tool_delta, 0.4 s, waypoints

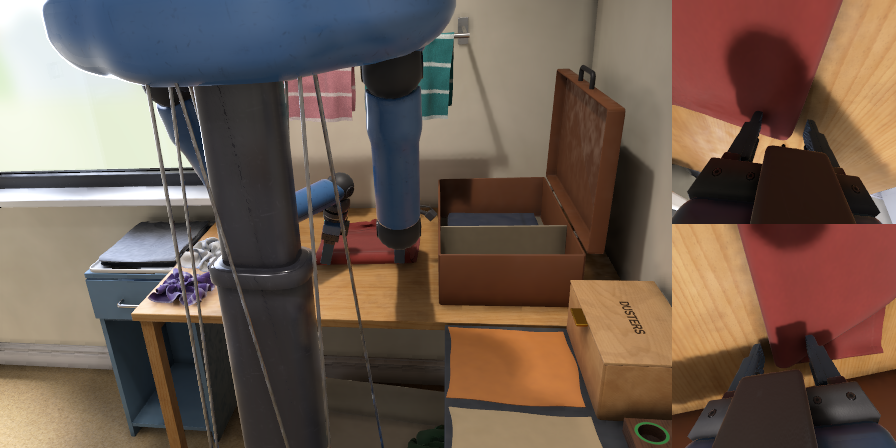R 128 722 1502, -2 99 13, 10 -13 99, 60. L -80 720 1524, -24 96 15, -10 13 -99, 60. Base. Camera 1516, -3 38 92, 100 8 0

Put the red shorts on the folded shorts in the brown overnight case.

R500501505 L500499508 B500500500
